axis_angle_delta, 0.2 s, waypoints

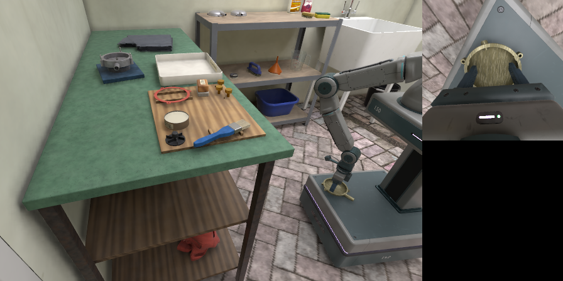R 164 -89 276, -1 -1 -100, -76 -65 1, 72. Base. Camera 945 662 1195, -11 -79 -60, -99 12 3

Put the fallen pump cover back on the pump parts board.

position: 0.4 0.2 -0.2; rotation: -0.02 -0.03 -1.00 14.0; gripper: 7.2
base: 0.0 0.0 0.0
